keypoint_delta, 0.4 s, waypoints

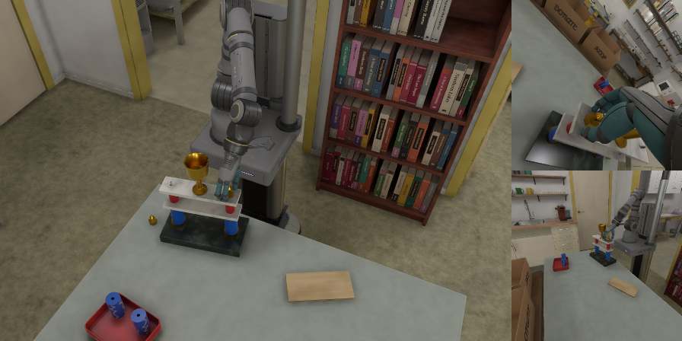R -67 946 814, 0 100 1, -51 0 -86, 30, tips 13 18 104, 18 62 105, 3 60 105. Base. Camera 1954, 0 73 69, 100 0 0

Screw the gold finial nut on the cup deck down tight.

R500500501493499505505499489t499499500i500500500m500500500
